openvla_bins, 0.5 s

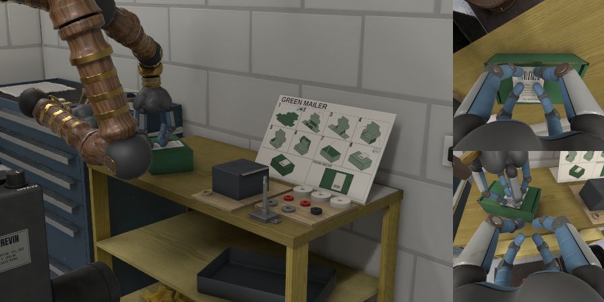R -320 -32 1796, 71 35 61, 12 80 -59, 30, tips 0 -25 178, 25 0 179, 0 25 179, -25 0 179. L -230 -32 1939, 3 96 28, -90 -10 42, 35, tips 0 27 179, 27 0 178, 1 -27 178, -27 0 178. Base. Camera 573, 0 -96 -27

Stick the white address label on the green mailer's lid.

128 128 128 128 128 128 40 128 128 128 128 128 128 128 128 128 128 128 128 128 128 127 137 130 123 47 128 127 129 128 128 128 127 128 128 127 128 128 128 128 128
